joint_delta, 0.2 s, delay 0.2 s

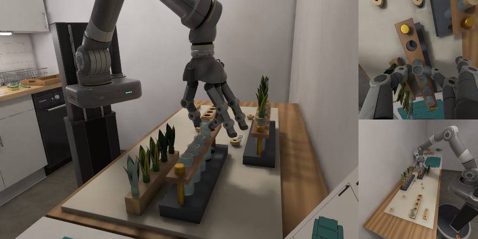R joints -8 36 -6 86 -14 68 -27, 673 49 160, 1 1 -100, 98 18 1, 24, tips 0 -26 176, 30 99 175, 0 21 178, -30 99 175. Torso joints 811. Camera 1143 -422 380, -74 60 -30, 64 77 -5

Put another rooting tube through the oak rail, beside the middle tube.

R502511502509510474507485t500511496i500500500m500483493r500500500
